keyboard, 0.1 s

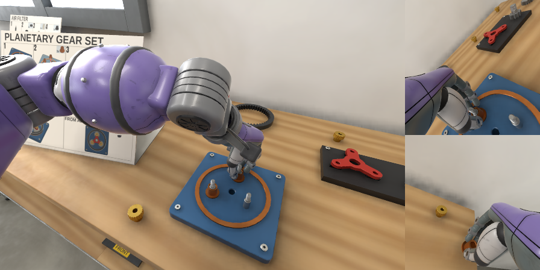R 660 277 256, 1 100 0, 72 0 69, 11, tips 15 33 124, 24 58 125, 6 60 126, -10 41 58. L 80 292 273, -2 100 3, -73 1 -69, 18, tips 15 -28 125, 24 -61 126, 6 -61 125, -10 -43 56. Base. Head 26 36. Camera 335, 0 59 80, 100 0 0

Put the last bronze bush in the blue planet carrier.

R> a20 r10 s2 q1 x11 L> a6 r15 w1 q1 z10 ring 0 1 3
